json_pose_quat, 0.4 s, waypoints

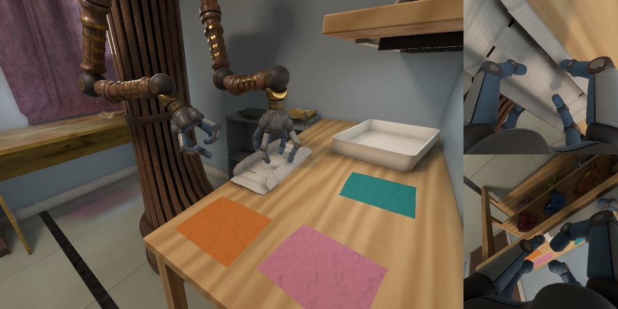R 471 -178 881, 54 17 -82, 78 25 57, 15, tips 0 0 179, 34 0 132, 0 35 132, -34 0 132. L 620 33 842, 1 0 -100, 100 5 1, 113, tips 0 64 178, 51 0 179, 0 -68 179, -51 0 179. Base. Camera 1010 -642 1178, -62 68 -40, 75 66 -4
{"right": {"position": [0.471, -0.178, 0.881], "rotation": [0.176, 0.563, 0.771, 0.241], "gripper": 0.015, "thumb": [0.000, 0.000, 0.179], "index": [0.034, 0.000, 0.132], "middle": [0.000, 0.035, 0.132], "ring": [-0.034, 0.000, 0.132]}, "left": {"position": [0.620, 0.033, 0.842], "rotation": [0.004, 0.688, 0.726, 0.003], "gripper": 0.113, "thumb": [0.000, 0.064, 0.178], "index": [0.051, 0.000, 0.179], "middle": [0.000, -0.068, 0.179], "ring": [-0.051, 0.000, 0.179]}, "base": [0.000, 0.000, 0.000]}

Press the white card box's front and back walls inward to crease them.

{"right": {"position": [0.472, -0.178, 0.881], "thumb": [0.000, -0.001, 0.179]}, "left": {"position": [0.620, 0.033, 0.833], "rotation": [-0.001, 0.688, 0.726, -0.001], "gripper": 0.098, "thumb": [0.000, 0.062, 0.179], "middle": [0.000, -0.060, 0.179], "ring": [-0.050, 0.000, 0.179]}}
